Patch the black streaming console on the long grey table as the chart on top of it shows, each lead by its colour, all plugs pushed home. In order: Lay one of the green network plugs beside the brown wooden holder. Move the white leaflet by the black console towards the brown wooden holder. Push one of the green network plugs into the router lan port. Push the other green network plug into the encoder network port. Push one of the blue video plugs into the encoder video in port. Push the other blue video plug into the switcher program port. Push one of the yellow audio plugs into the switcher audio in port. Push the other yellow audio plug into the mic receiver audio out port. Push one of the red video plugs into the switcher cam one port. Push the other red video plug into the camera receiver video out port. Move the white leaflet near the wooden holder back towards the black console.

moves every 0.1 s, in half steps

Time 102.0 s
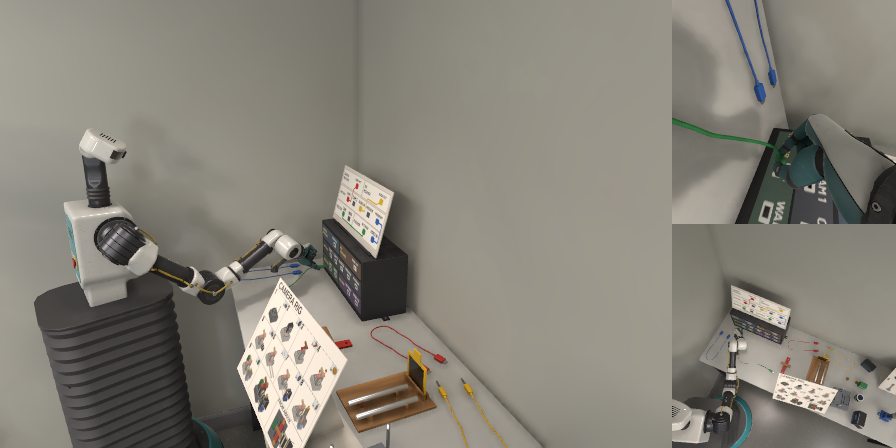C520 R475691655568570522473496596004t514533624i516558626m506546562r490543556l478542550e385674584

R508520501
R511512504
R511502506
R510500503
R510496503
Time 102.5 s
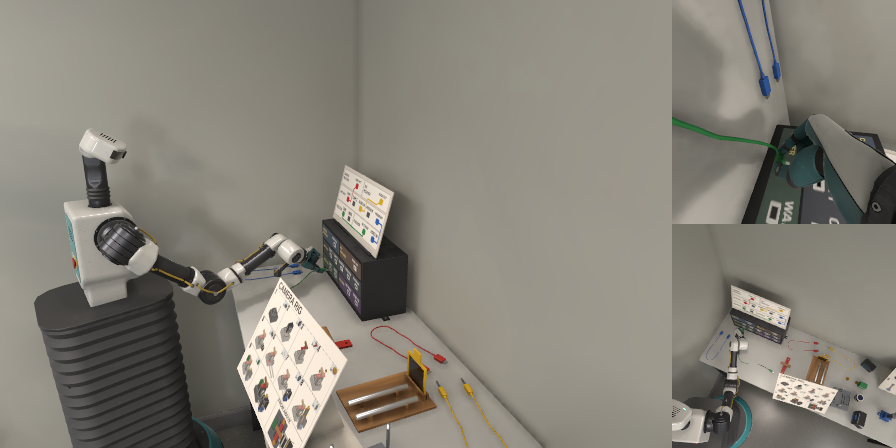C520 R478694656569569523474494596004t514533624i516558626m506546562r490543556l478542550e386674584

R510494503
R507494504
R503496503
hold
R497496501
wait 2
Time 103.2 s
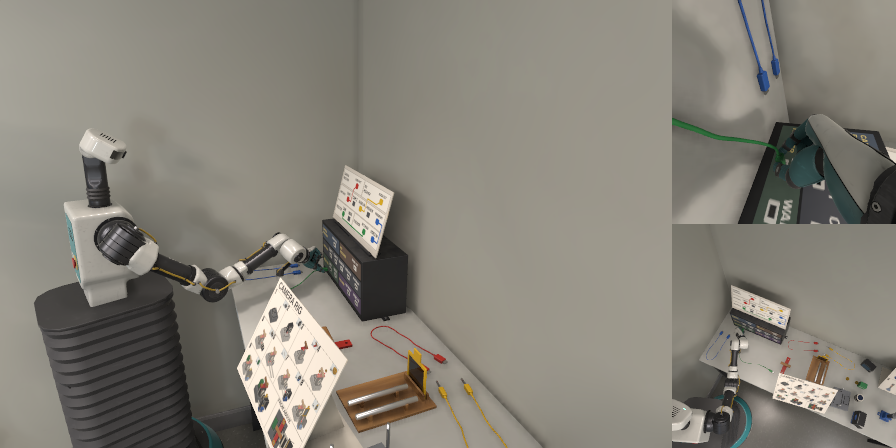C520 R480693657569569523474494596004t514533624i516558626m506546562r490543556l478542550e388672584

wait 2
R502496501500496500500
R506496502503492499500
R508496501501490498500
R511496499501492498500t501515496i502484494m500499501
R511496499t500517494i503481492
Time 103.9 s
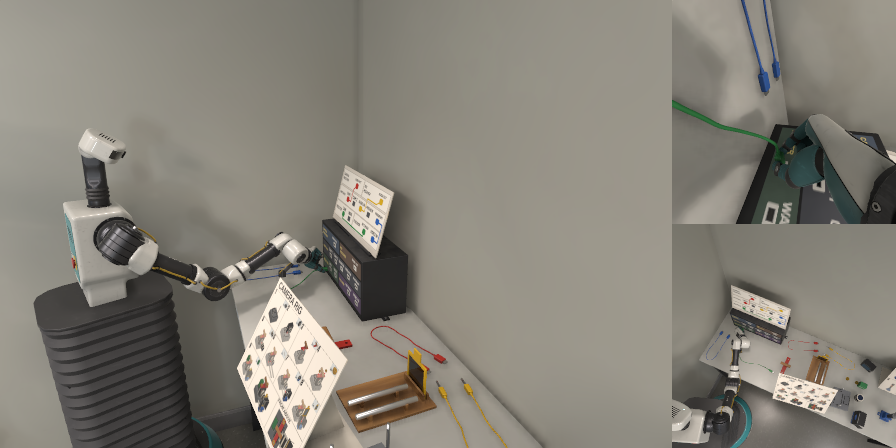C520 R481694657567569528468494594003t517534624i516558626m506545562r490543556l478542550e390671583

R509496499500498500500t500520493i504478490
Rt499522492i504475489
Rt499524491i504473487
Rt499525490i502472486
Rt500529487i503468483
